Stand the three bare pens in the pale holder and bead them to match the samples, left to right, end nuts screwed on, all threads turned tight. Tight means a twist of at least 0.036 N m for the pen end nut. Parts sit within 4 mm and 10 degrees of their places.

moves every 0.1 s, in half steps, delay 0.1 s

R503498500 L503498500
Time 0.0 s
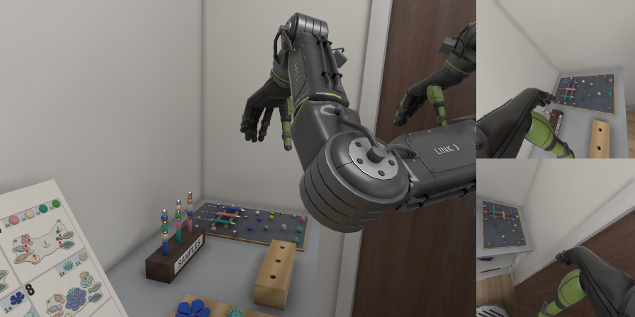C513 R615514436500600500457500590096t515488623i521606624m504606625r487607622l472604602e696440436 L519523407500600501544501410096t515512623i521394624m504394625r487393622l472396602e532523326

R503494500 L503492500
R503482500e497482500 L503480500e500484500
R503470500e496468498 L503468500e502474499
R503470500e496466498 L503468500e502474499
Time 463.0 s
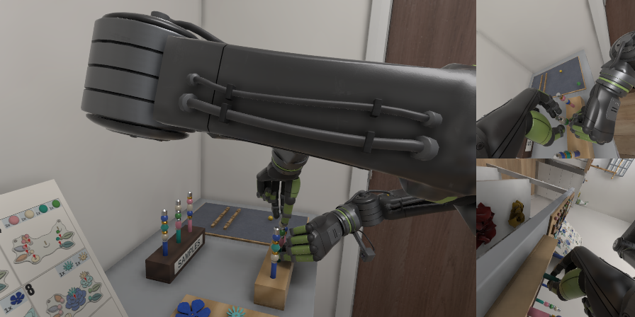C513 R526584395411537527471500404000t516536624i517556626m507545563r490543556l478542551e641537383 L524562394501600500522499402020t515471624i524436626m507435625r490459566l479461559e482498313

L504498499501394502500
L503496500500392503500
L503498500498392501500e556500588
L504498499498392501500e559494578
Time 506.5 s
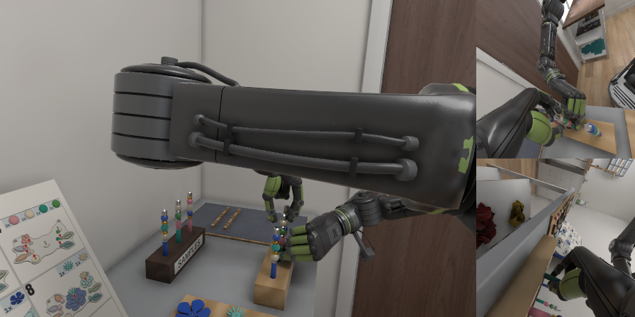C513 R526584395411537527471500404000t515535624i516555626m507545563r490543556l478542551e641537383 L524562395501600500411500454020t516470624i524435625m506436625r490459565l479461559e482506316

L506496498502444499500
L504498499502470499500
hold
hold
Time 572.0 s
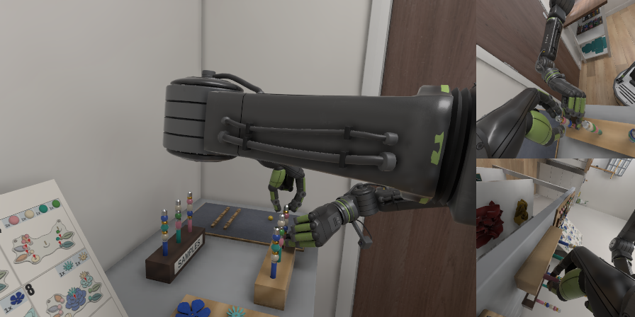C513 R530584410411537527470500404000t516535624i517555626m507545562r490543556l478541551e638538382 L528563411499600500410500457021t514471624i523435625m506435625r490458564l479461559e490506331

L504496499503424500500r500501501
L503496498501432502500
L503498498500436500500r500501501
L503498498502436499500e503486500
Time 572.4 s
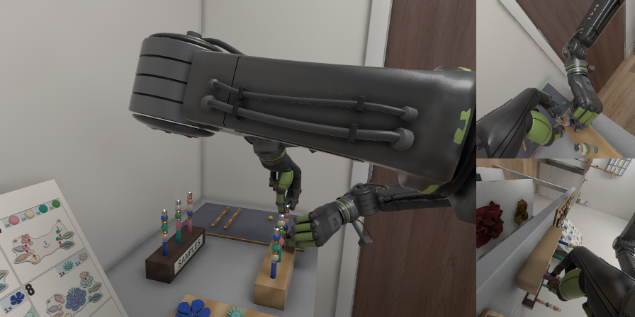C513 R531583410411537527470500404000t516535624i517555626m507545562r490543556l478541551e638538382 L528563410499600500448500414021t514471624i524436625m506435625r490459565l478461559e486498323

L505498496500436500500e501508504
L503496498500436500500
L503496500503428500500
L504496502503418500500
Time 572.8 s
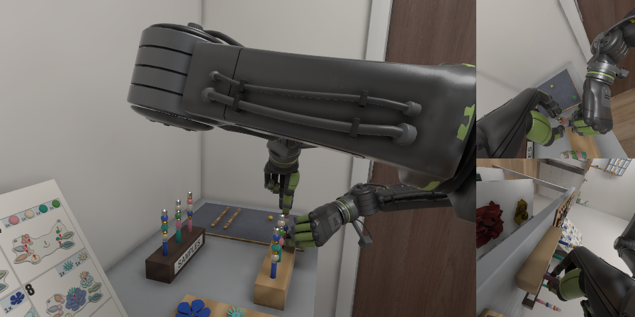C513 R531583410411537528470500404000t516535624i517555626m507545562r490543556l478541551e638538382 L529563410500600500494500400021t514471624i524436625m506435625r490459566l478461559e486497323

L506496501500410500500
L506498501500402500500
L503498500501398502500e559492578
L503498500498396501500
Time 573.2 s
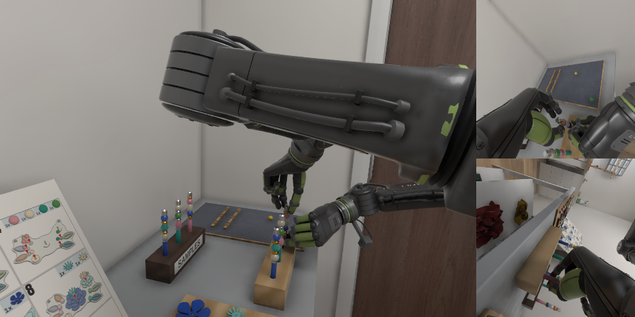C513 R531583410411537527470500404000t516535624i517555626m507545562r490543556l478541551e638538382 L529562410501600501557500418021t514471624i524436625m506435625r490459566l478461559e493497334

L504496499498396501500
L504498499498396501500
L503498498498396501500e571506560
L503500498497396500500e575488552
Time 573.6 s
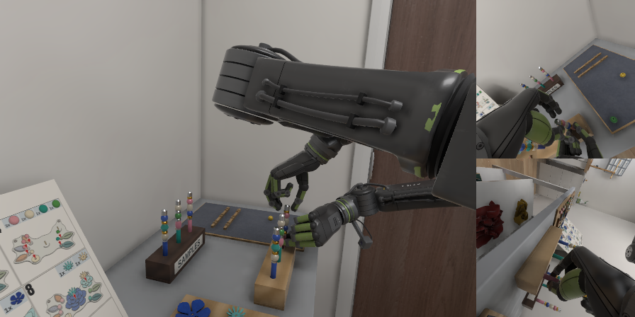C513 R531583410411537527470500404000t516535624i517555626m507545562r490543556l478541551e638538382 L529562411500600502598500482021t514471624i524436625m506435625r490459566l478461559e506498349

L503496498500406500500e572482544
L503496498500428500500e554490530
L502496499500454500500e540492521
L502496499500480500500
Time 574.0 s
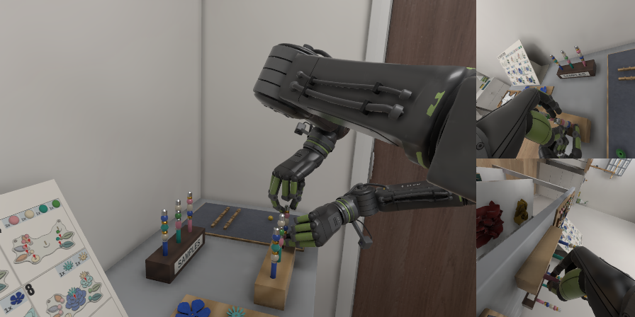C513 R531584410411537527470500404000t516535624i517555626m507545562r490543556l478541551e638538382 L529563411500600501588499548021t514471624i524436625m506435625r490459566l478461559e520495357

hold
L503498498500500500500
hold
L503498498t501495500i500505500m500505500
L505498494
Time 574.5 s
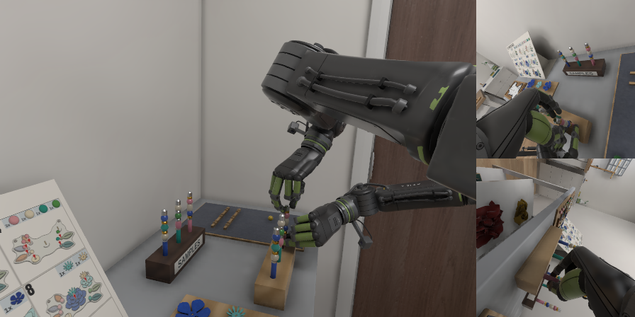C513 R531583410411537528470500404000t516535624i517555626m507545562r490543556l478541551e638538382 L529562411500600501583499556021t514471624i524436625m506435625r490459566l478461559e522494358

L507498493i500505500m500505500
Lt500496500i500505500m500505500
Lt500496500i500505500m500505500
Lt500496500i500505500m500506500
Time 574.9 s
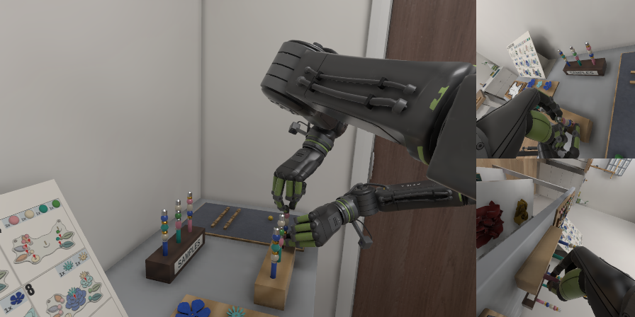C513 R531583410411537528470500404000t516535624i517555626m507545562r490543556l478541551e638538382 L530562410500600501583499556010t515466624i524441626m506441626r490459566l478461559e522494358

Lt500499500i500501500m500501500
Rt501514495i502483493 Lt500495498i499502498m500502498
L502498499500508500500t501491497i499504498m500504497r500500497l501500497
L502498499500530500500t501488496i499506498m500505497
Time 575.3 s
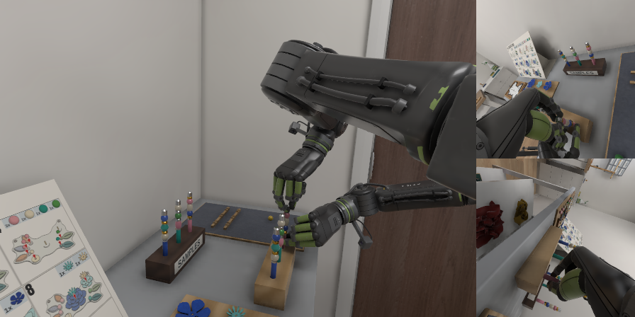C513 R531584410411537527470500404001t516534624i516555626m507545562r490543556l478541551e638538382 L530562411500600501583499555006t515464624i524444625m506444625r490459566l478461559e522494358

L500496497500556500500t501490497r500500497
L499496498500580500500t500490497m499505498r500500497l501499498
L499498498501596502500i498506498l501499498e453474462
L500498497501602502500r500500497l500500498
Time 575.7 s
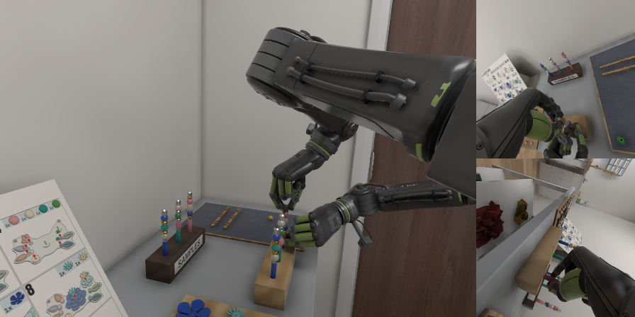C513 R531584410411537527470500404001t516534624i516554626m507545562r490543556l478541551e638538382 L529563411501600500598499519003t516463624i524444625m506445625r490459562l479461556e516491354

L500496497500604500500r500500497l500500498e441480446
L500498497498604501500
L500498497500604500500r500499497l500499498
L500498497499602498500e440504430
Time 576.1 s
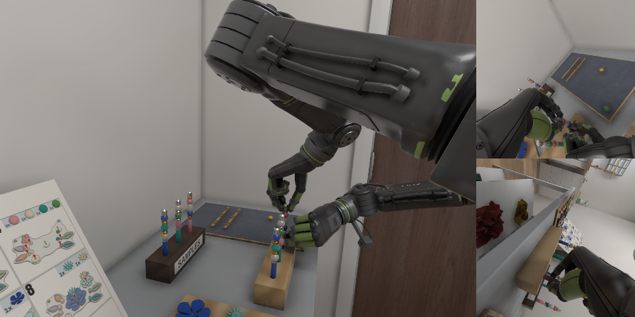C513 R530584410411537527470500404001t516534624i516554626m507545562r490543556l478541551e638538382 L529563411500600500577500436003t516463624i523445625m505446625r490460559l479460553e503486342

L502498496499600498500e442522431
L503498498500592500500r499499499l500499499
L499500498500584500500
L500500500499576498500
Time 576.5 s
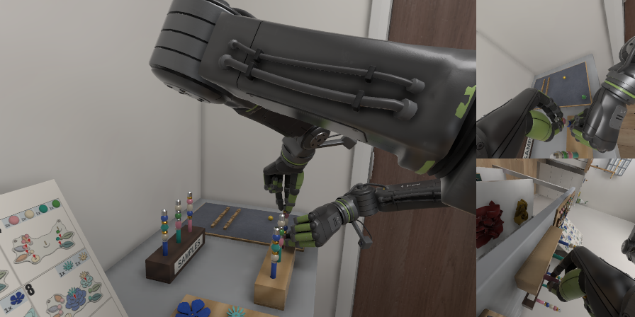C513 R530584410411537528470500405001t516534624i516554626m507545562r490543556l478541551e638538382 L529562410499600500515500401003t516463624i523445625m505446625r490458557l478459552e491490328

L500500500499568498500
L500498500499562498500t498490497m501502499r500499499
L500498500500562497500e488542494
L502500499500564497500e491560504
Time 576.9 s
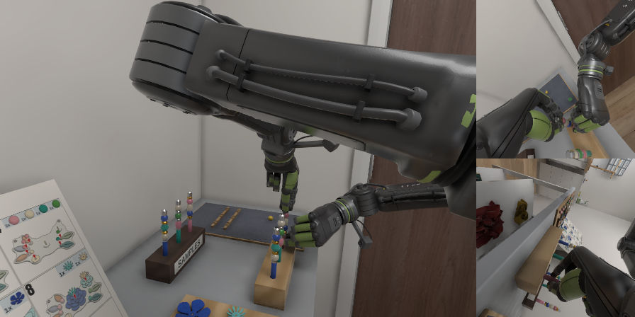C513 R531584410411537528470500404001t516534624i516555626m507545562r490543556l478541551e638538382 L529562410499600500469500405003t516463624i524444625m506446625r490458556l478458551e487493323

L502500499500566500500
L502498499500570500500
L503498500500580500500
L503498500500588500500
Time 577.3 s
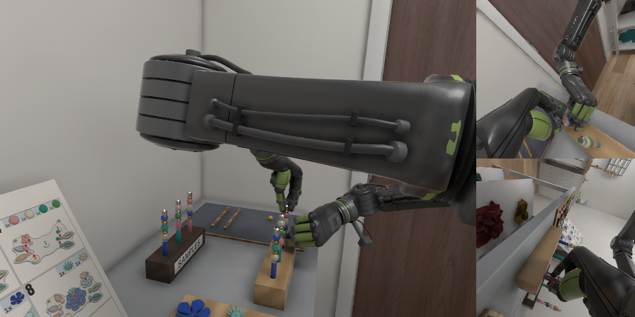C513 R530584410411537528470500405001t516534624i516555626m507545562r490543556l478541551e638538382 L528562410500600500423500436003t516462624i524443626m506445625r490457556l478458551e487503325

L503498500500596500500e548522574
L503498500500602500500
L503498500500606500500
L504498499500602500500
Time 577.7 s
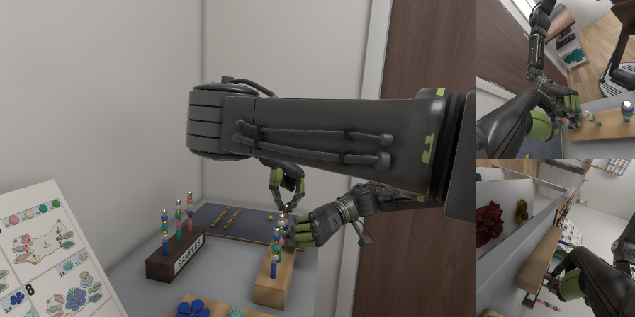C513 R530584410411537528470500405001t516534624i516555626m507545562r490543556l478541551e638538382 L528563411501600501400501504003t516462624i524443626m506446625r490457556l478458551e496508340

Re493502497 L503496498500580503500e584498572
L503496498500556503500
L500496497500530503500
Li499508497m500502500
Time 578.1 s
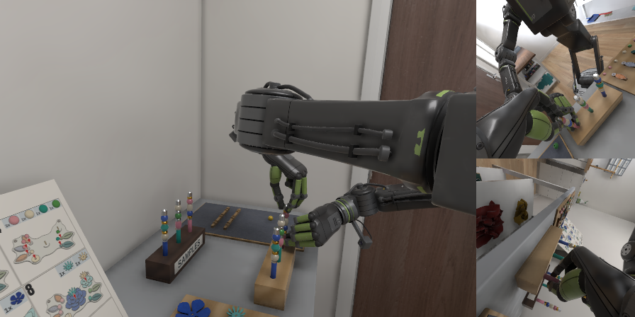C513 R531584410411537528470500405001t516535624i516555626m507545562r490543556l478541551e638538382 L529563411502600501416501555003t516462624i524443626m506446625r490457556l478458551e512509354

Rt500514496
hold
Lt498493497i498506498m500501499
L503496498501498502500t499498499i499502499
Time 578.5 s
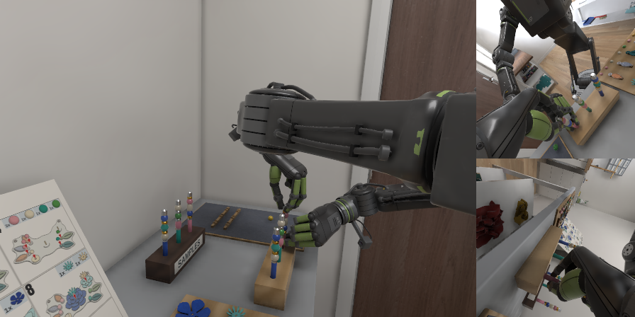C513 R530584410411537528470500405001t516535624i516555626m507545562r490543556l478541551e638538382 L528563411501600500417500556003t516462624i525444626m506446625r490457556l478458551e514509355

L503498498501496502500t500501500i500499500m500499500
L502496496500492500500t500503500i500496500m500497500
L504496495500486500500t500505500i500495500m500494500
L502498496500472500500t500508500i500492500m500489500r500500503l500501502
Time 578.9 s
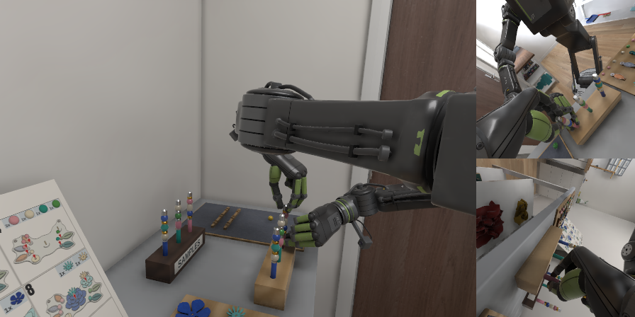C513 R530584410411537527470500404001t515534625i516555626m507545562r490543556l478541551e638538382 L528562411500600501414500552008t516465624i524441626m506444625r490457556l478458551e513509354

L502500496500456500500t500505500i500495500m500493500r500501504l501502506
L502500496501434502500r500502507e439498450
L504498495501416502500i499500500r500501504l500501502
L503496493502406499500r500499503l500500502e431490422
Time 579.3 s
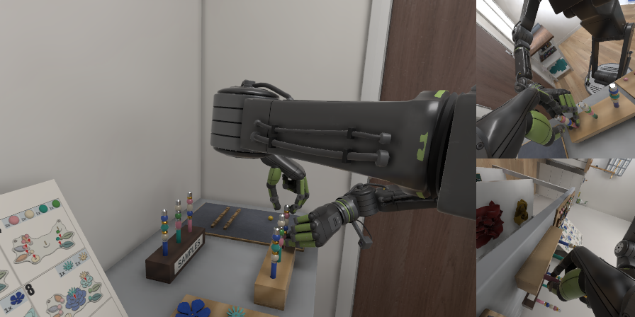C513 R531584410411537527470500404001t515534625i516555626m507545562r490543556l478541551e638538382 L528563411500600500403499522020t516471624i524435626m506436625r490459560l479460556e503509347

L502496496502404499500r500500502l500500502
L503496498502406499500r500500502
L505498496502410499500e466474443
L505496496503418500500r500501501l501500501
